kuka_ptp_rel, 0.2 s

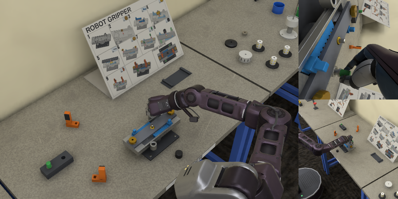R joints 51 74 -59 87 106 -30 -88, 566 -383 79, 66 -24 -72, 37 93 3, 3, tips 12 29 105, 13 51 105, 5 38 52, -9 36 47, -18 35 43. Torso joints 646. Base. Camera -63 313 1046, 49 -53 -70, -73 -68 0

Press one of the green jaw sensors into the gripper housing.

PTP_REL {A1 -0.70, A2 -0.18, A3 0.13, A4 -0.40, A5 0.63, A6 0.44, A7 -0.99}
GRIP(0.0)
